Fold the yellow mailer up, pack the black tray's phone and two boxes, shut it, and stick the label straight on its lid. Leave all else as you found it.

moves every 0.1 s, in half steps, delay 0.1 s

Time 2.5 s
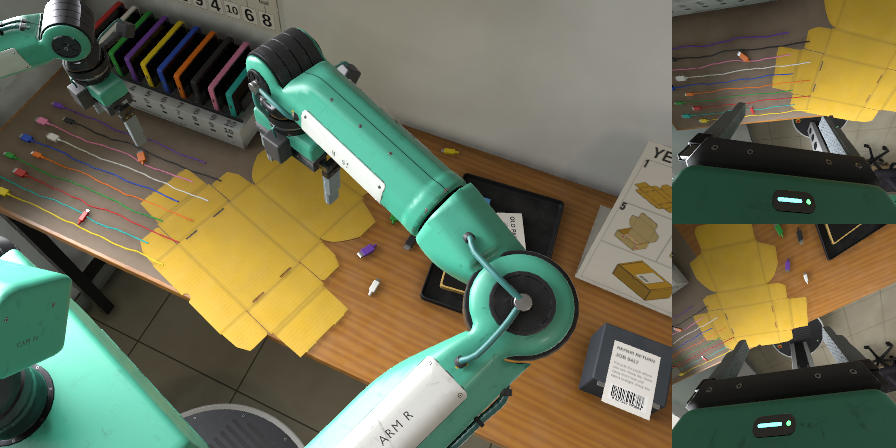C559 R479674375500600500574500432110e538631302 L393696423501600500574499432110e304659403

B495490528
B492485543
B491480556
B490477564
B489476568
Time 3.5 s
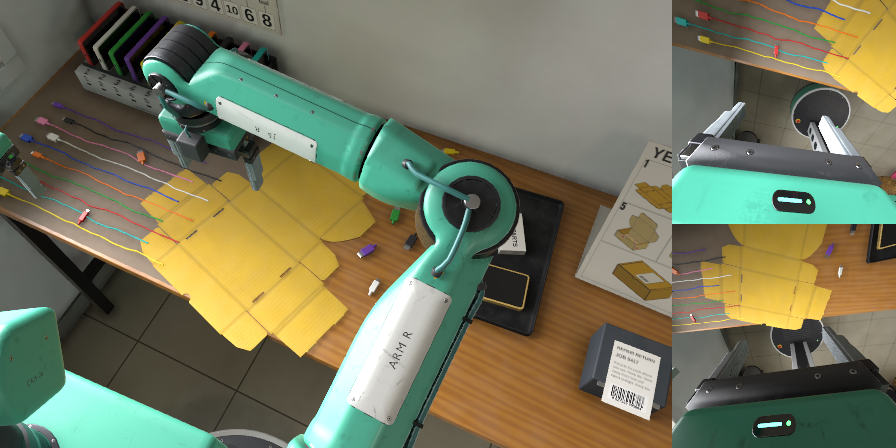C559 R447674377500600500593500464110e529631330 L350696390501600500593499464110e275659342

hold
hold
hold
hold
hold
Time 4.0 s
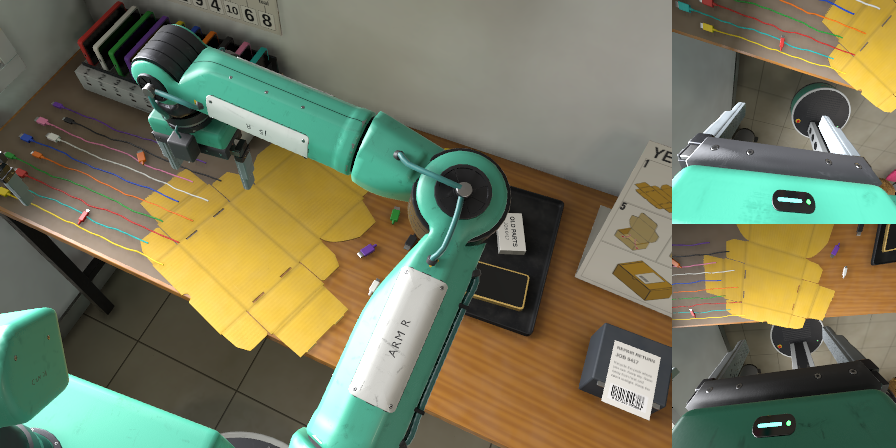C559 R445674377500600499594500466110e527631333 L347696388501600500594499466110e273659334

R512518495500504500496 L529506507500508500492
R523544499502508501490 L558518521499516497479
R539566504501510503500 L586526534497522497500
R543576504501512503494 L602530542497526497486
R544580502501514503500 L608534544497530495500
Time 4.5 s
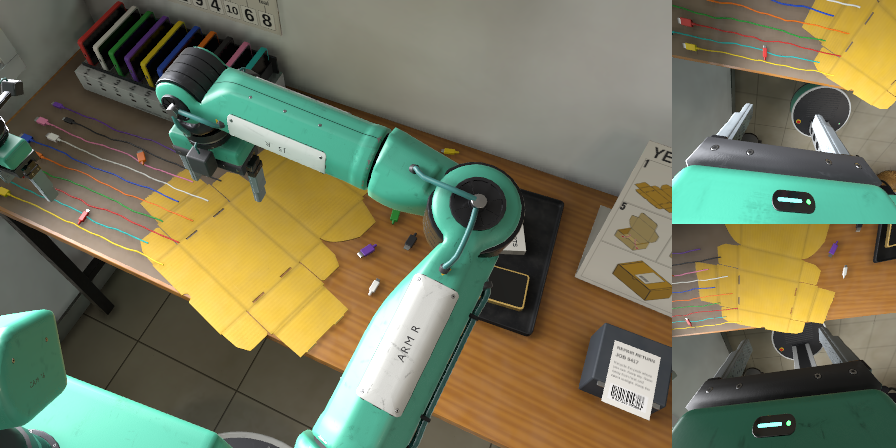C559 R450685377499600500592501461094e532636332 L361701393502600498589497455079e279652344

R542580499501514503494 L608534542500530494489e583452588
R542580499503514503500 L606536543500528494500
R544580502503514503494 L603538544499526496495
R546580502501514503500e533540481 L598548547499520496500
R544580502502512501494 L591556551499512497500
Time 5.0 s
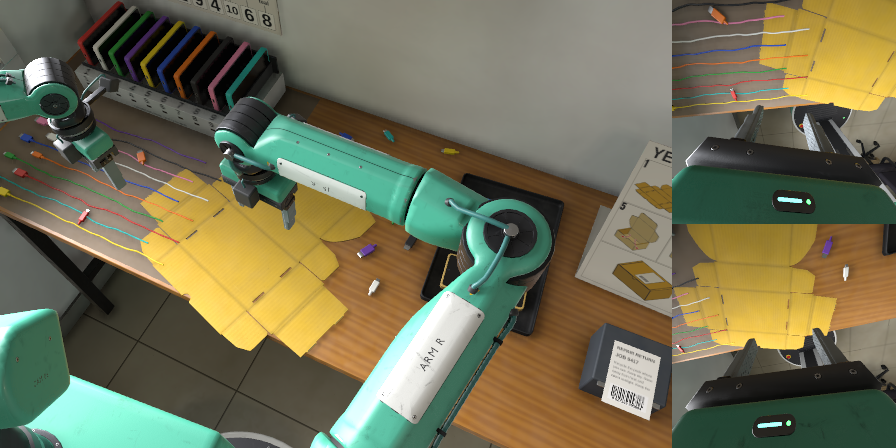C559 R462707378497600502586504449082e542649328 L389711406505600495574493434060e301641367

R542580501502512501500 L581566554501506498500e597516565
R544580502501514503494 L576572556e597522559
R544580500501514503500 L576574556e595530552
R544580500503514503494 L576574556e596540546
R544580502504514501500 L576576556e600546541
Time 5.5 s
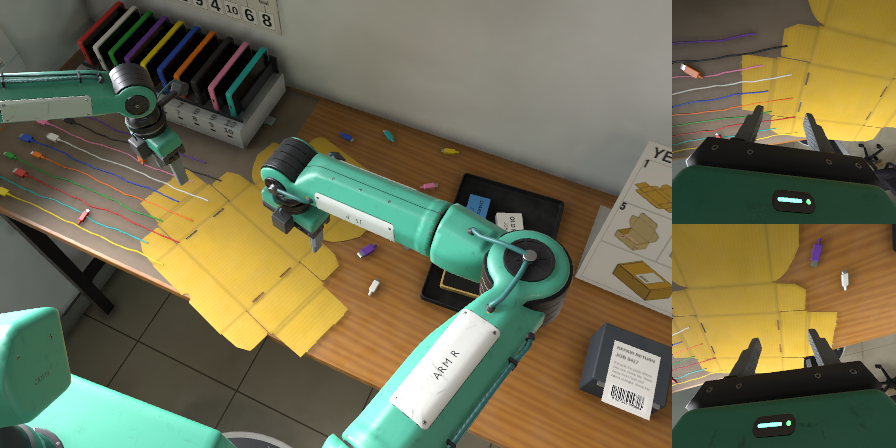C559 R473729379495600503579506439064e550660323 L411731421505600494572492431060e326645384

R543578504502514501496 L572574555
R537566502502512501500 L562562548
R528552499502508501500 L547546536
R513526498502504501500 L525522519
R503506497 L506506506
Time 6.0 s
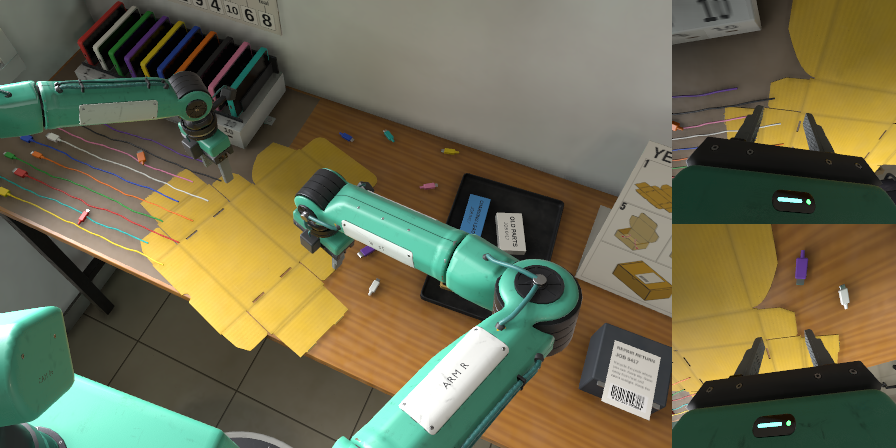C559 R483748380495600505572507431060e555670318 L427747434505600494572492431060e349657391

hold
hold
hold
hold
hold
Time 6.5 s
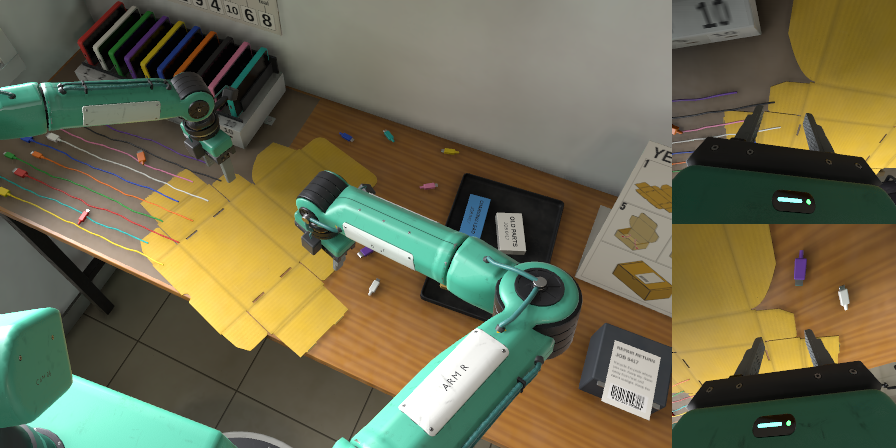C559 R483748380495600506572508431060e555670317 L427748434506600495572492431060e350658392

hold
hold
L499496497
R499496497 L497496495
L497496495
L499496497
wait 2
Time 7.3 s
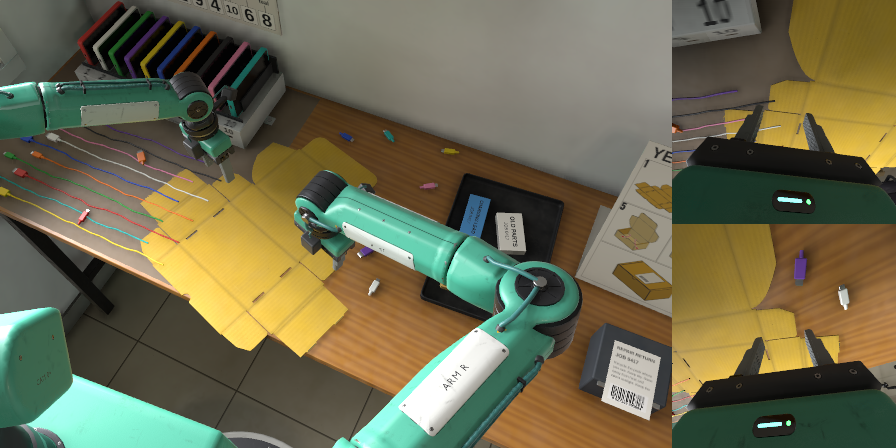C559 R483747380495600506572508431060e555670317 L427747434506600495572492431060e350658392

R498524499 L502522501
R496550499 L503544503e520524502
R496560499 L503554503
R498554499499500502500 L501546503
R498536499 L501532496
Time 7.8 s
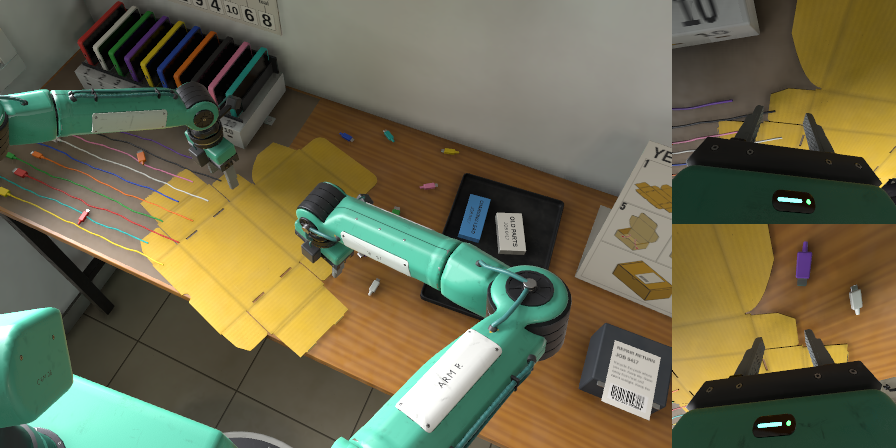C559 R482757380494600505572508431060e554675318 L428756435505600494572492431060e352662392

R499520497 L501516496
R499506497 L501506496
R499504497
hold
hold
hold
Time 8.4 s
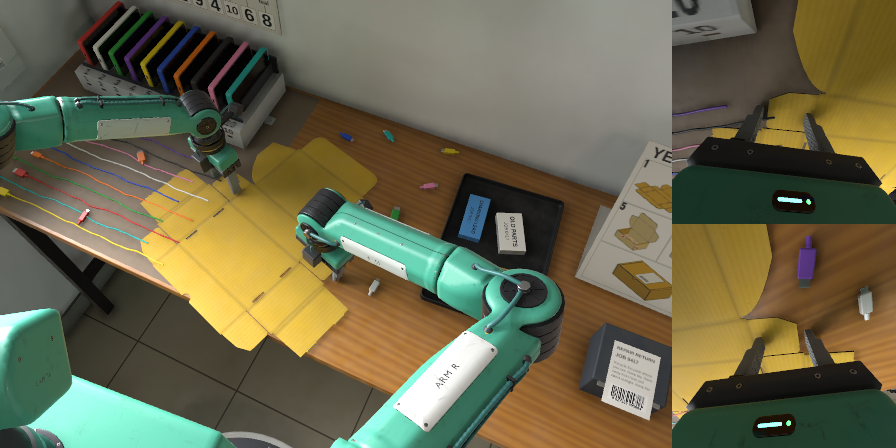C559 R482761381494600505572508431060e553678319 L428760435505600495572493431060e354665392

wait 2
R492504504 L508502490
R486502510 L513500485
R484490511 L513488485
R489476507502500501493 L507476492498500499494
R492464504503500503500 L504464493
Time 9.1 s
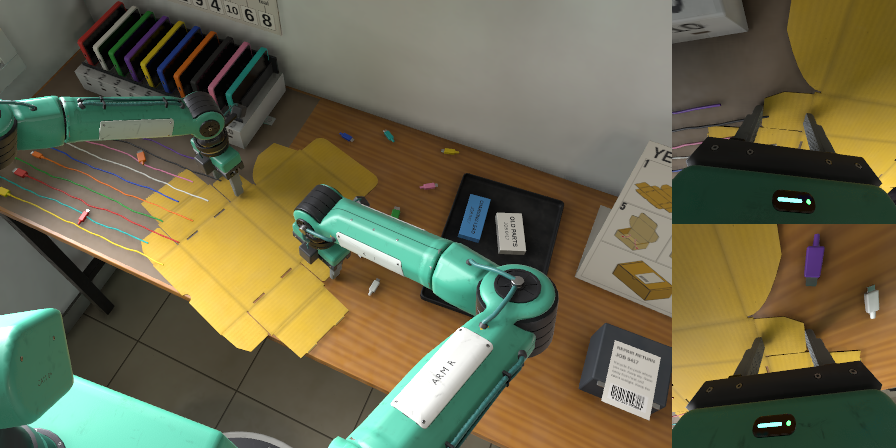C559 R481760382495600504572507431060e551678320 L429759434505600495572493431061e354665392

R490458505505500504488e503494499 L511460487497500497487e500482500
R487458506e498480506 L514460483e502482501
R481460513505500504487 L519466479495502496487e504486499
R479464518506500506500 L520470477494500494500
R473472525509500511491 L528476471489500488490
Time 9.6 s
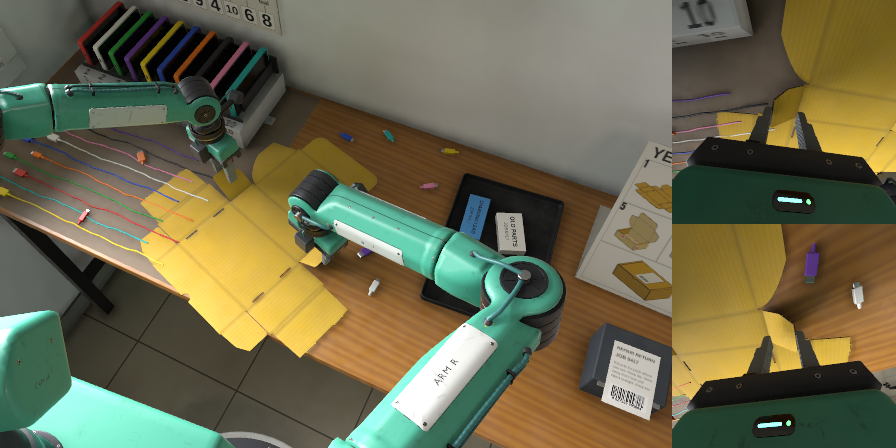C559 R479749383495600506572508431035e552672321 L431748432505600495572493431035e353658392

R467476529514500515500 L531480468486500485500
R464488532517500518497 L535490463482500484500
R458498537518500521500 L541500459481500481500
R455512540518500521500 L546510456480500479500
R455528540517500518500 L543526457482500479500e510542503
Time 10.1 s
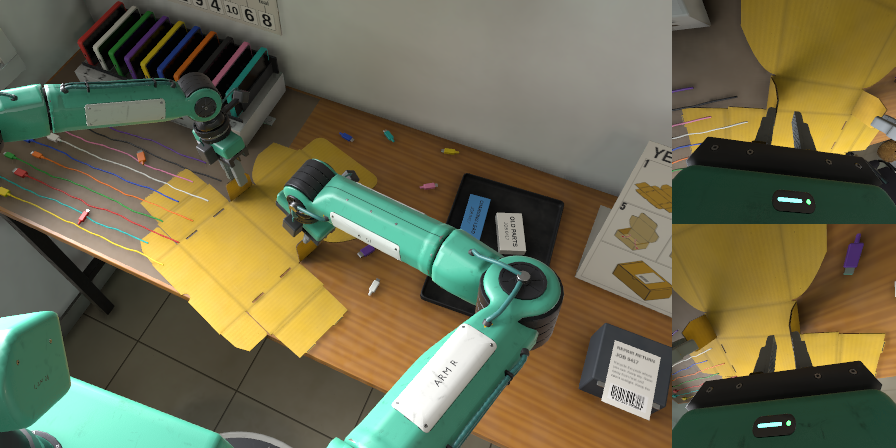C559 R470744392481596518569527433023e551673321 L440743423519597483570474434025e351660392

R462542534516500516500 L537540464483500482500e514546502
R473542525515500513500 L528542471487500487500
R484538511510500509503 L515538480492500491500
R494536500504500506500 L506536489
R499532497 L499532496499500497500
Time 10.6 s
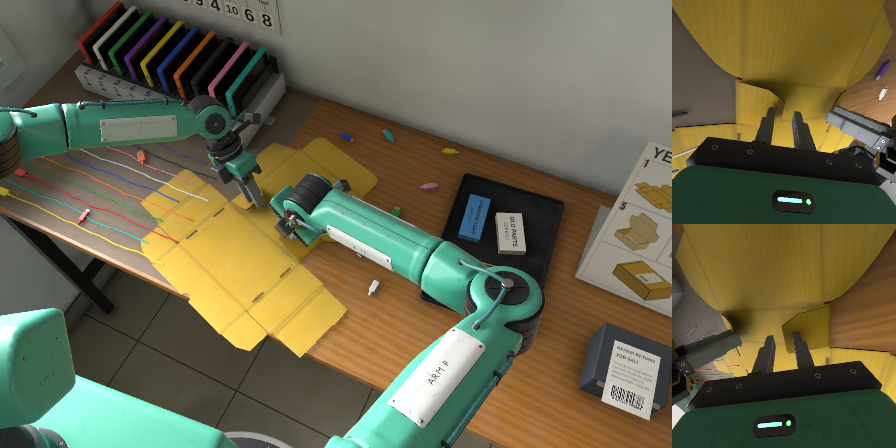C559 R463755399470591528565541437027e548683322 L447753416530591471566458437026e353670392

R503518499502500501500
R502500494501500498500 L496498501502500501503
R500502500500500500500 L501498498500500500500
R500500500
hold
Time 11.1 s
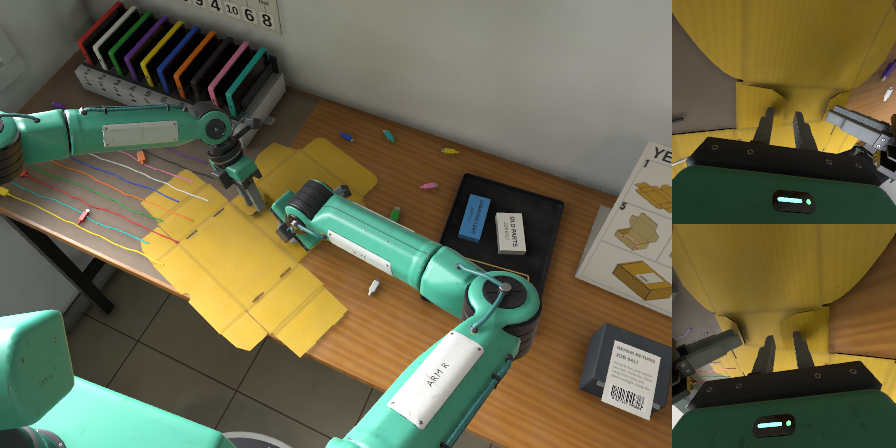C559 R463757399469591529565542437027e548686322 L447756416531591471566458438029e353673392

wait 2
R504476487494500492518 L489478503508500507517
R509452471488500486505 L472454508514500515503
R507438447485498482500 L446438505519500519500
R500442422483498480500 L424442494519502519500e456430492
R485458403485500482500 L405456482516500516500
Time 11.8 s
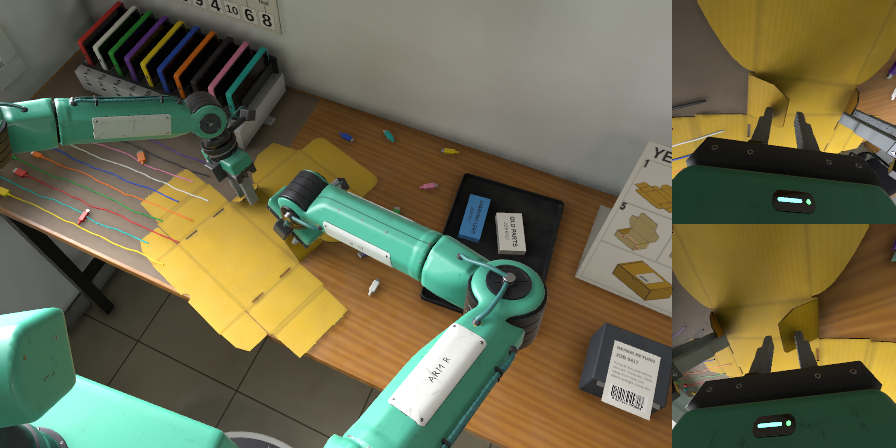C559 R464749393477595522569531434032e548679323 L441748418522595479569470434032e349664392

R473478390487500487508e502476501 L392478469510500514509
R463500387489500490500e496486505 L387500459507500511500
R458518385490500491513 L390518449508500509515
R451532387492500493500 L392532444506500508500
R451534393492500493507 L397532443506500508507
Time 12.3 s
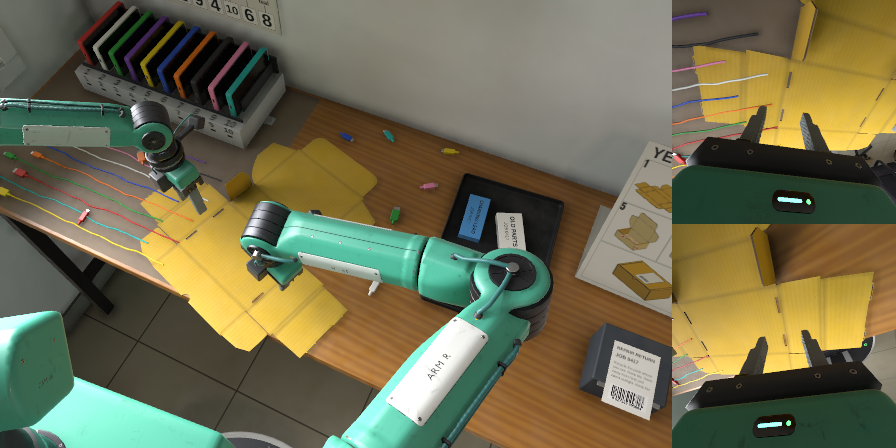C559 R457746365489599511572515432053e548673324 L413745409511599490572485432053e327654385

R458532409494500494500 L411530450506500508500
R467524428496500494500 L435524462504502506500
R482514458 L465512478
hold
hold
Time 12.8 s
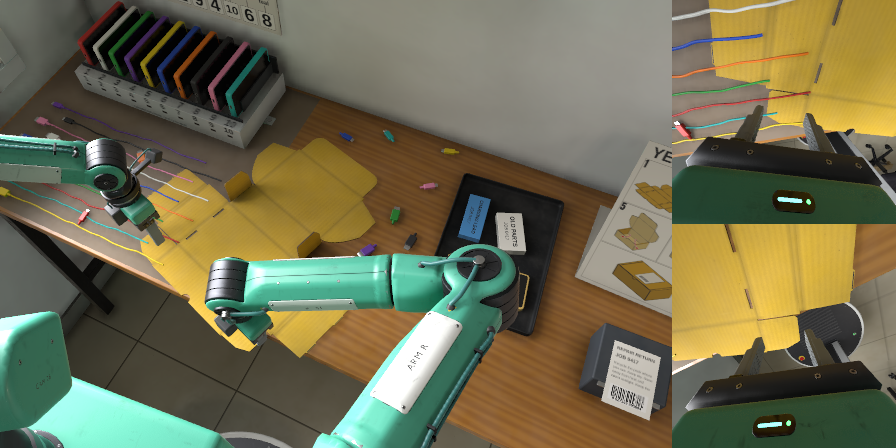C559 R447753344495600506572508431060e541679329 L393752398506600495572492431060e310656377

L503498499
hold
hold
hold
hold
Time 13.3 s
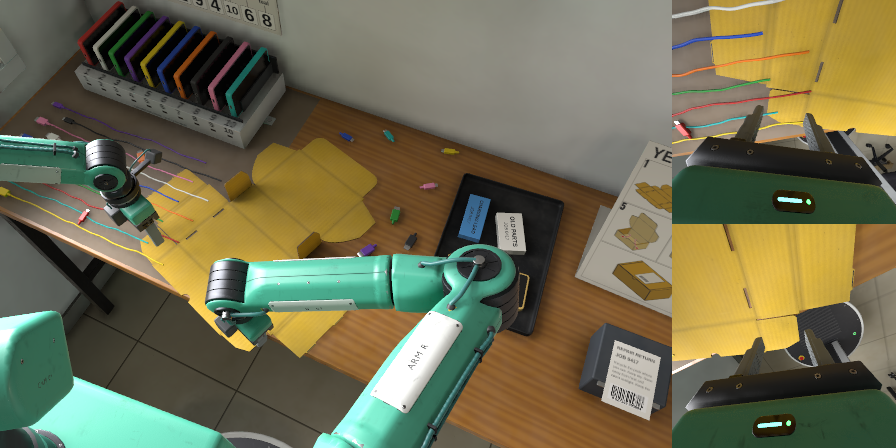C559 R447753344494600506572508431060e541679329 L393752398506600494572492431060e310656377

hold
hold
R503500497 L503498497
hold
hold
R501498496
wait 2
R500510494 L499510497
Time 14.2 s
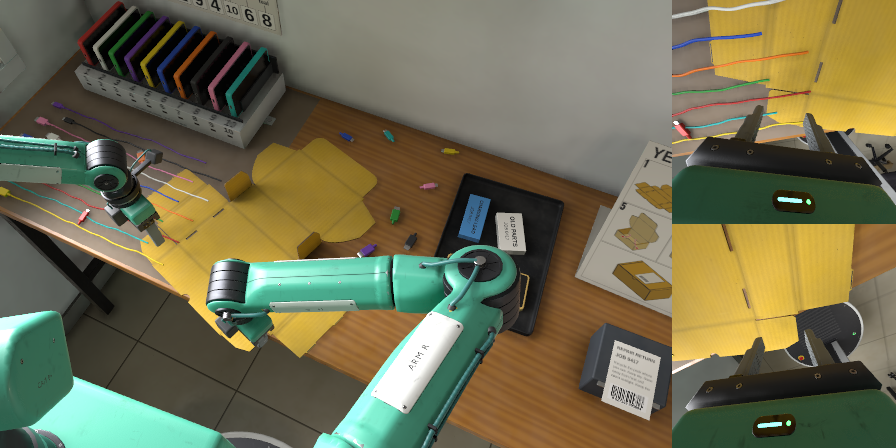C559 R448753344494600506572508431060e541679329 L393752398506600494572492431060e310656377

R499522491497502501500 L494522498502498501500
R498532493 L496530499
R499534497500500500500 L499532497
R501528498 L501526496
R500518500 L504516495500500500500
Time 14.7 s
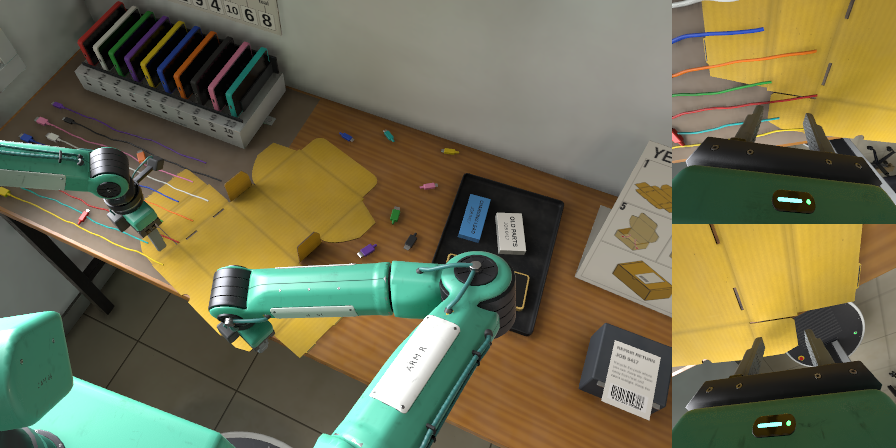C559 R447759343494600505572508431060e541684328 L392758398506600495572492431060e311659377

R492506504 L510506489
R486498510 L516500484
R491486510 L513488485
R496472505500500500494 L509474490498500499494
R497464501 L507464492
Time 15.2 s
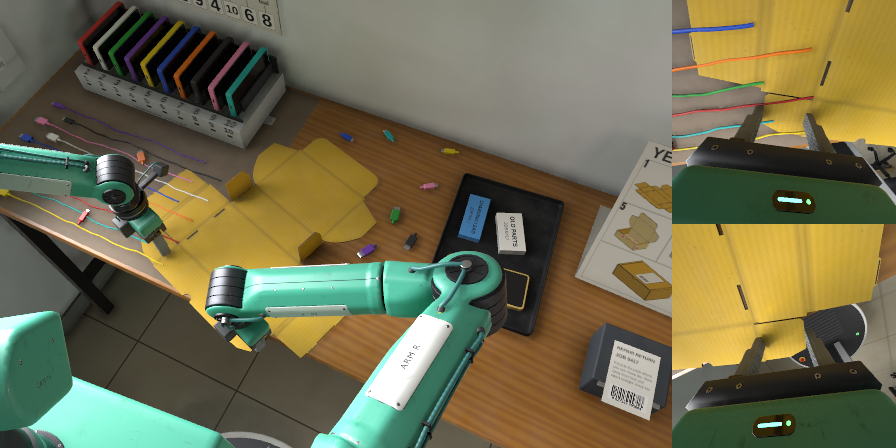C559 R445761345494600505572507431061e538685330 L394760397505600495572493431061e312660379

R494462504503500503487 L508462488497500497487
R491460508 L511462487
R485460514505500504487 L517464480497502497488
R482466517506500506500 L520466477494500494500
R479466518508500509492 L522464478492500491492
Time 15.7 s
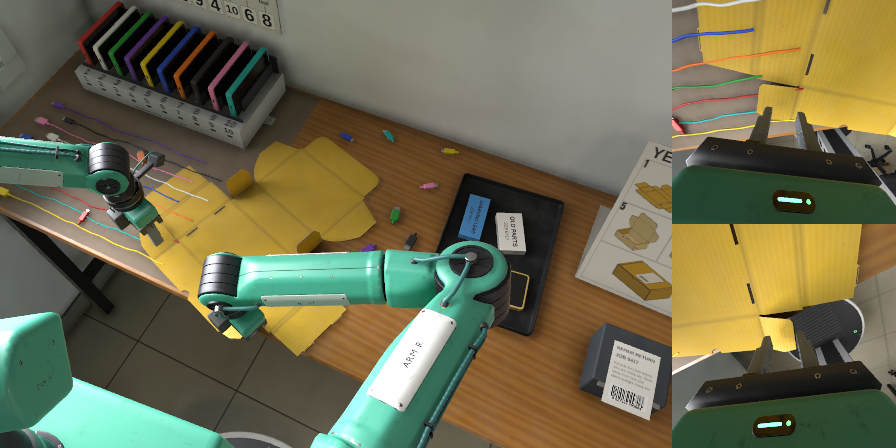C559 R444751346494600505572508431034e538679331 L395750395505600495572493431034e311656377

R476470522513500513500e500486500 L528470473487500487500e499494497
R470478528516500516500e500496500 L534478467484500484500
R464492534517500518500 L540490461483500482500
R460504539517500518500 L543504457483500482500
R460518538517500518500 L543516459483500482500
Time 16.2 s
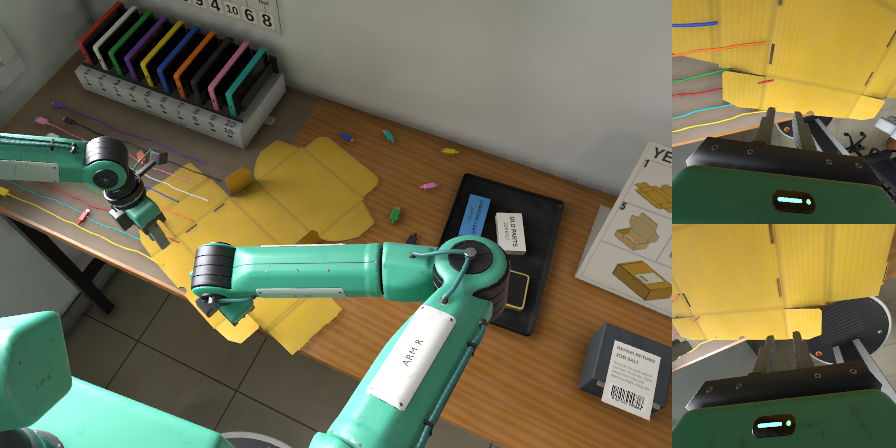C559 R436745353482597516570524432026e537678332 L403744388517597483570476433026e310656377

R464528532518500516497 L538528462485500482497
R475538524515500513497 L526538471490500486500
R486542512510500509503 L516540482492500491503e513526511
R495536503 L507534492e514514509
R501524496 L501524498
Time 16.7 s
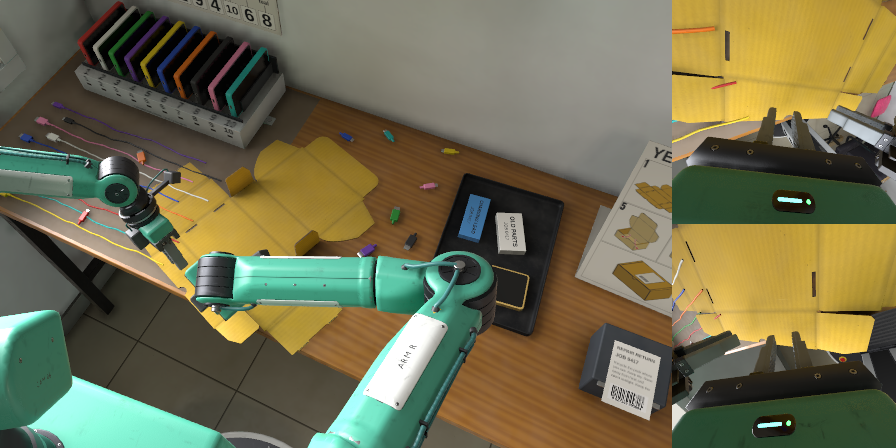C559 R428754362470591529565542437026e535690330 L412753380530591471566458437026e313664379

R502514494 L499514497
R501508496 L499508497
R501502498 L501502498
R505494497500500500503 L500494500
R517470493492500493500 L496470513508500509500
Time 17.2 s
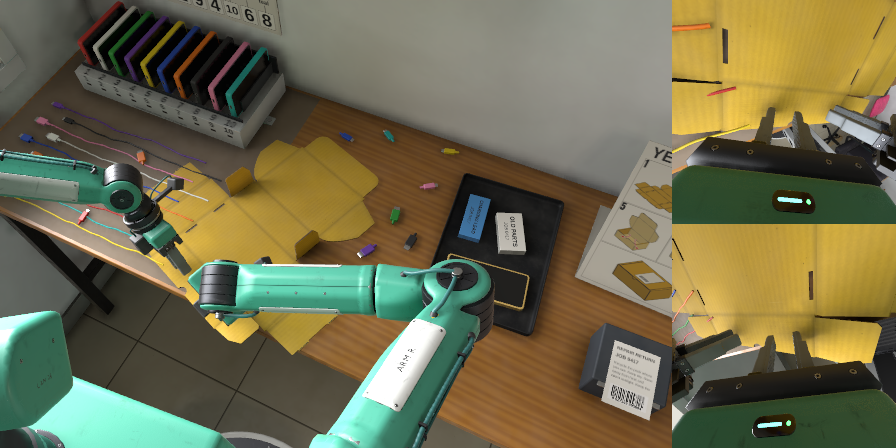C559 R428758361470591529565542437026e535692330 L412757380530591471566458437026e313666379

R533448488484500484500 L490448530516500516504
R555434486482500479500 L489434553520500521500
R578434487480500479511 L488434574520500521509
R596454489482500484500 L491454592517500518500e531464514
R600480489487500487522 L489482597512500514522e533478515
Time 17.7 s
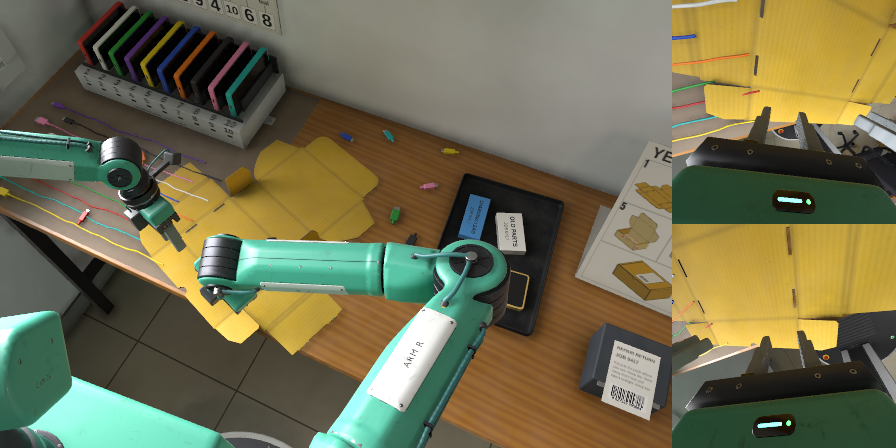C559 R439745359482597517570525433040e539678330 L409744391518597483570476433039e315656380

R597506481490500491500 L482508593509500511500e527496513
R588524474490500491525 L474524586508500509526e520510511
R585532471492500491500 L470532581508500507500e519518513
R580536467494500492517 L467536575508500507517e518516510
R568530472496500494500 L473532563506500506500
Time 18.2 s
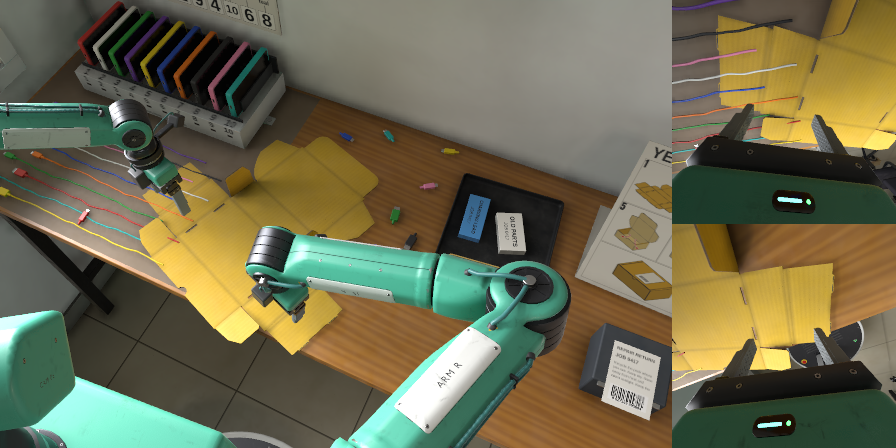C559 R464747355491599508571512431086e555673318 L403746416508599492572488432086e321655383

R554524478495500496500 L480522548505500504500
R531510489497500497500 L489510528
hold
R499498497 L499498497502500501500
hold
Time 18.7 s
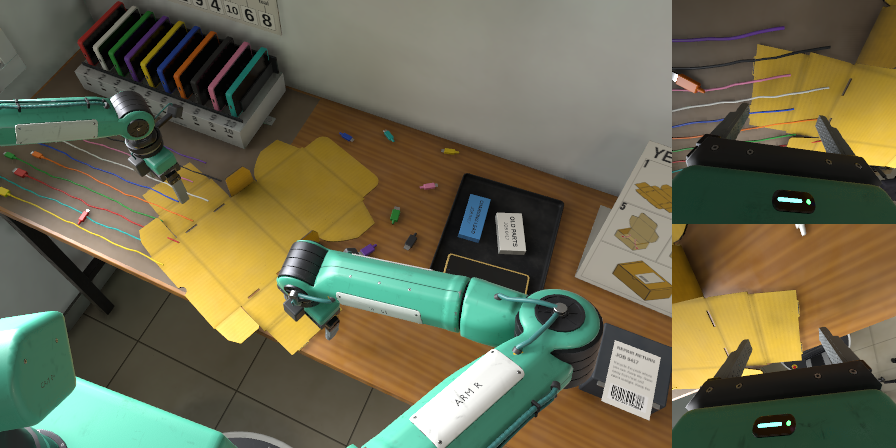C559 R476753350495600505572507431100e561675310 L399752427505600495572492431100e324658384

hold
hold
hold
R466492493500502500489e479496527 L492494474500502500490
R430488490500504500471 L484488446500502500471
R396488485502504501500 L475488422500504500500
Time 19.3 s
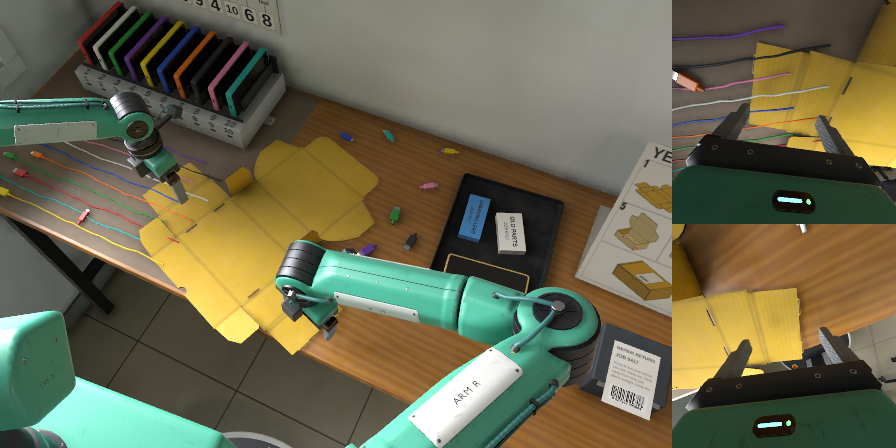C559 R473752350495600505571507430099e559674312 L398751425505600495572493431090e323658384

R378492481502504501483 L471492408498506499489
R388496482502504501500 L475494416e457498476
R414502487 L479500434498504499500e470498482
R454502491 L492500461e486498491
hold
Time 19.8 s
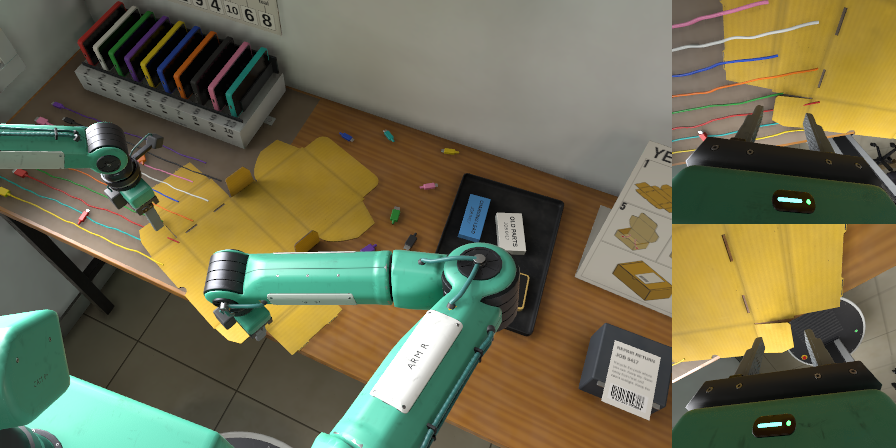C559 R446751346495600506569507428060e540679330 L391750405505600495569492428060e310656377

L503498497500500500500
hold
hold
hold
hold
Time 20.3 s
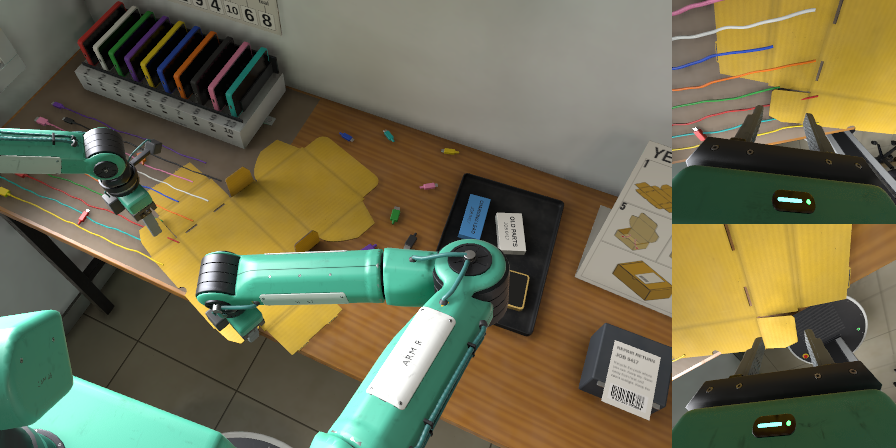C559 R444751346495600506569508428060e538679331 L391750404505600494569492428060e310656376

hold
R501512496500502500500 L501510498
R501524496 L501526498
R501532496 L501536498
R501534496 L501538496
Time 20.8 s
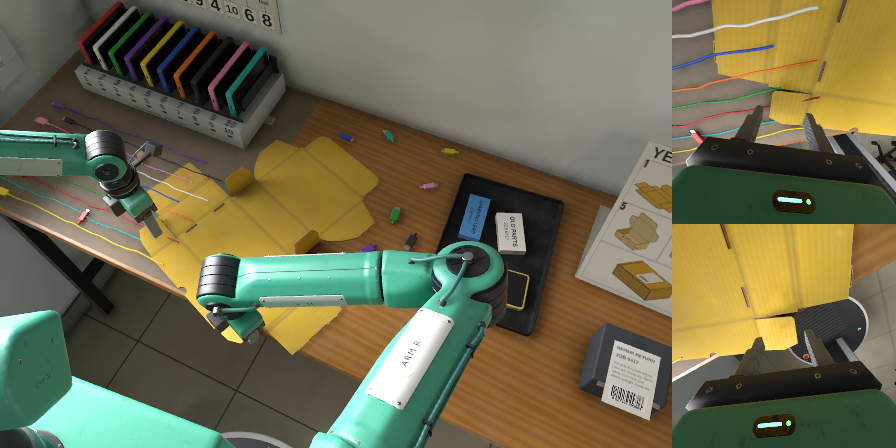C559 R444754346495600506568508427060e538681331 L391753404505600494569492428060e310657377

R501528496 L501530496
R499516497 L501520496
R498506499 L501508496
hold
hold
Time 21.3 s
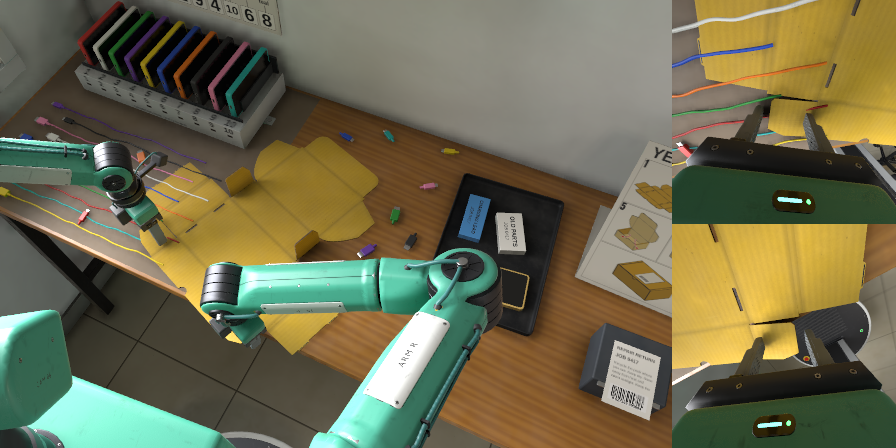C559 R443760346495600506568508427060e537685331 L391760404505600495569492428060e312660378

hold
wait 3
R494498506 L508500490
R487496513 L514496483
R488492511 L514488483e509492505
R494488506500500500494 L508480488500498500494e504490501
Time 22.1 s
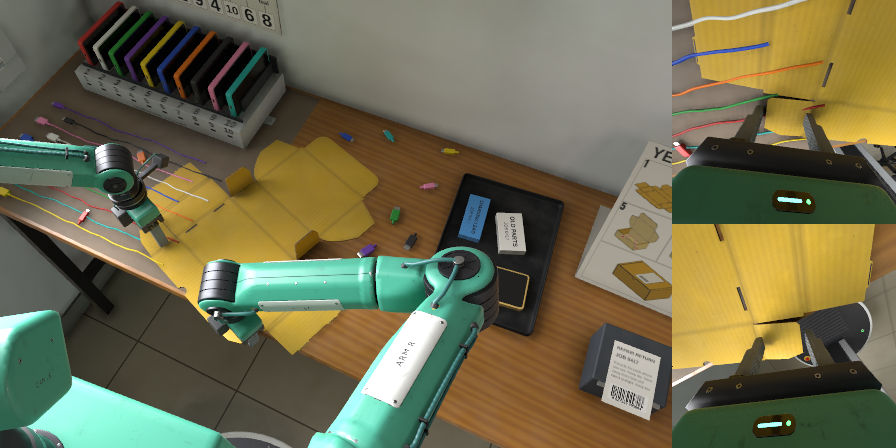C559 R442760347495600505568508427060e535685332 L393760402505600495569493428060e313660379

R497482503501500503500e499486504 L507472492499500497500e498488499
R494478506503500503488 L509470486497500497488
R491474508 L511468487
R485472514505500504487 L515472480497500497488
R484470516506500506500 L517470480496502494500
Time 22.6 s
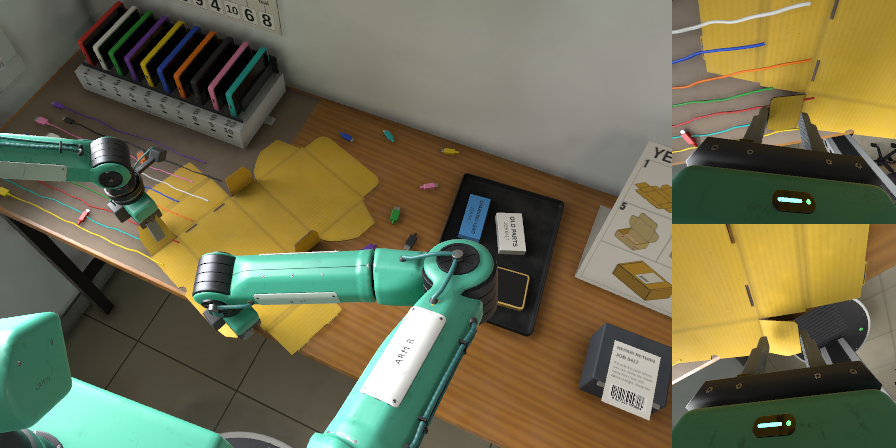C559 R441755348495600505569507428045e535681333 L394753401505600495569493428045e312657378

R484466518508500509492 L520466477492500493491
R479468520513500513500 L526468471487500489500
R474474527517500514500 L531476468484500484500
R468486534518500516500 L535488463483500482500
R463500536519500519500 L536500459482500484500e503514503
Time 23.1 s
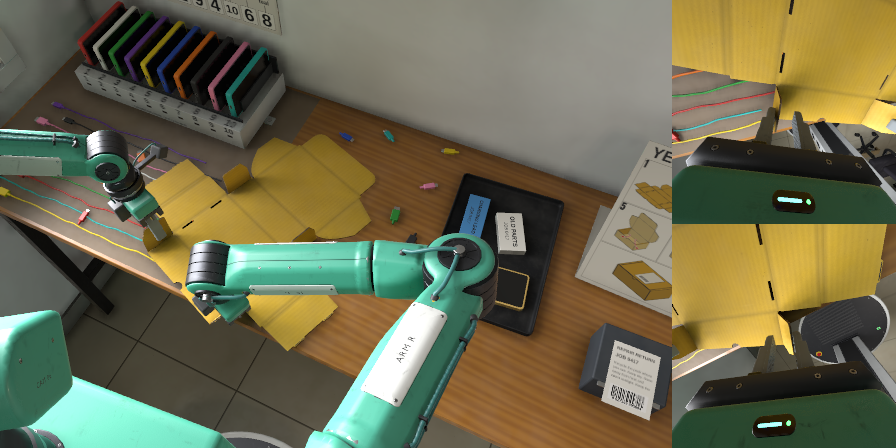C559 R436747354486598514567520429026e534679333 L400746395514598486568480429026e310656377

R465514537520500517500 L538512460482500484500e510520509
R468524534518500516497 L537522464484500484500e511524510
R475532524513500513500 L526532471487500487500
R486540512508500509500 L516540478490500491500
R494530506505500504503 L508530488
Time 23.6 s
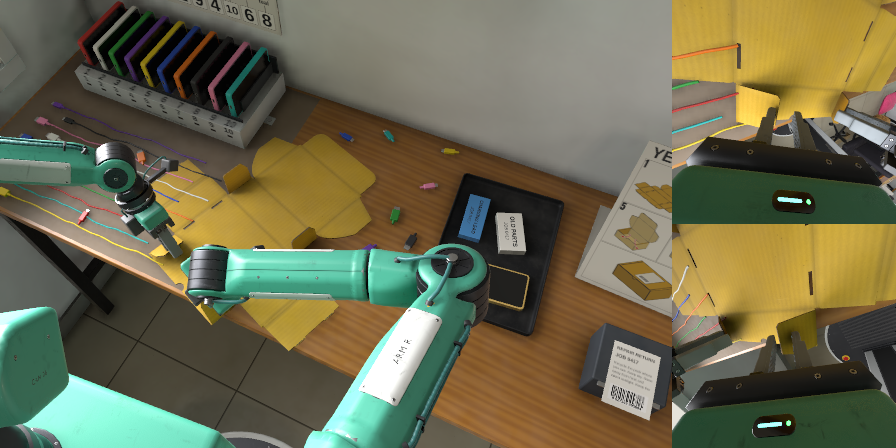C559 R427752364473592528563539433023e533686332 L409750385527592471564461434026e312662378

R500524500 L504522495
R501518498 L503514497
R501510496 L501508498
hold
R504496495 L498496499501500503503
